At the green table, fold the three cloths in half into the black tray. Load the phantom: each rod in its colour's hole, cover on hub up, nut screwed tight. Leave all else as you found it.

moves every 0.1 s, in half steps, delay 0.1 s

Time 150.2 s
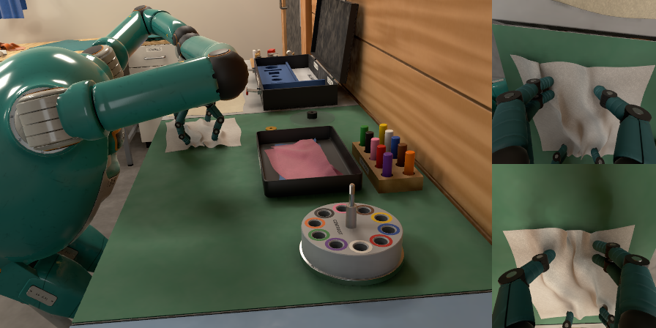C524 R463601527499600500400499492056t500463646i512536647m488536647e486545457 L454601569498600500600502507060t500539645i512462647m488462647e413534632

R500500500
R500502500 L502502500
R500504500 L502504500
R500506500 L500504500
R500508500 L498504500
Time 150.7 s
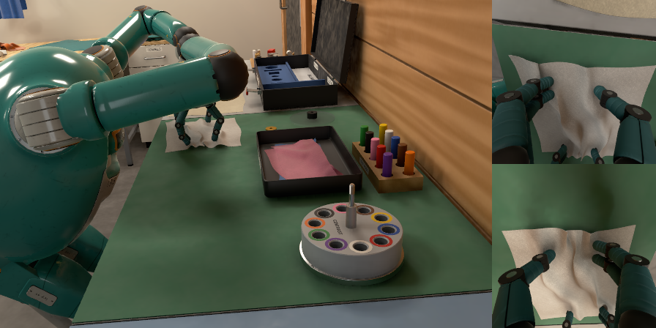C524 R463602527499600500400499492056t500463646i512536647m488536647e486546457 L454602569498600500600502507060t500539645i512462647m488462647e414534632

R500506500 L500506500
R500506500 L500506500
R500506500 L500506500
R500508500 L500506500
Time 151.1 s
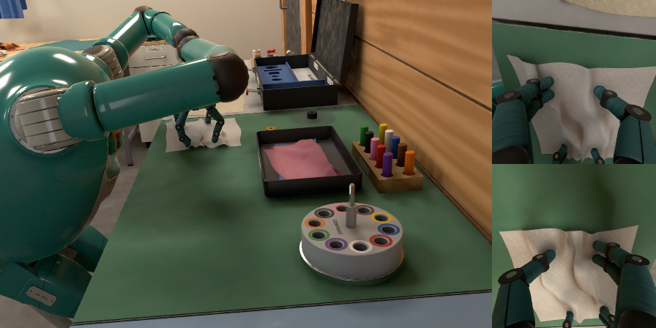C524 R463603527499600500400499492056t500463645i512536647m488536647e486546457 L454603569498600500600502508060t500539645i512462646m488462647e414534632

R500508500 L500506500
hold
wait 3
R500506500500500500500t500505500i500495500m500495500 Lt500495500i500505500m500505500
hold
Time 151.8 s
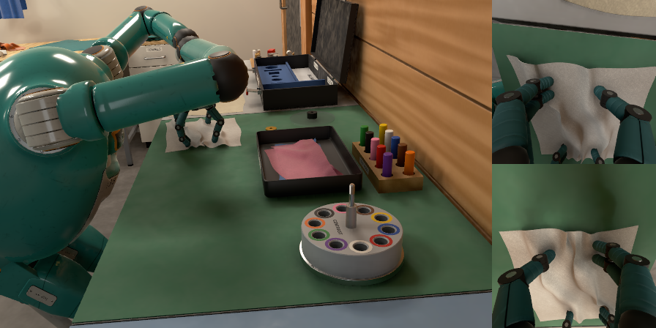C524 R463603527500600500400500492056t500463645i512535647m488535647e486546457 L454603569498600500600502508060t500539645i512462646m488462646e414534632

R500508500
Rt500505500i500495500m500495500 Lt500495500i500505500m500505500
Rt500501500m500495500 Lt500495500i500505500m500505500
Rm500495500
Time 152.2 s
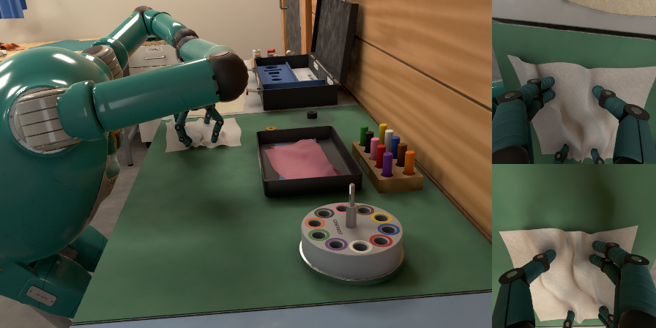C524 R463603527500600501400500492052t500464646i512535647m488529647e486546457 L454603569498600500600502507055t500536645i512464646m488464647e414534632

R500506500i500499500m500495500 Li500505500m500505500
Rt500501500m500495500 Lt500495500i500505500m500505500
R502508500m500495500 Lt500495500
Rm500495500 Lt500495500i500499500m500505500
